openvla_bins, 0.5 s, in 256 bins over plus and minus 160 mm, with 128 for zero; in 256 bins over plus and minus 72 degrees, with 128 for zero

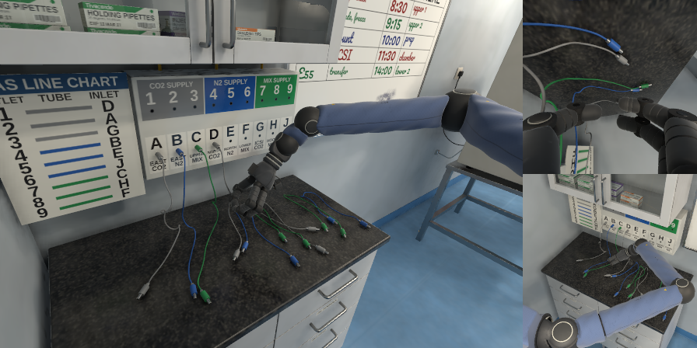R -81 113 833, -61 79 0, 42 32 -85, 22, tips 0 -23 159, 15 21 160, -15 22 160. Base. Camera 644, 7 -88 -47

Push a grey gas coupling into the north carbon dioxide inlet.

148 152 139 180 83 80 37 128 128 128 128 128 128 128 128 128 128 128 128
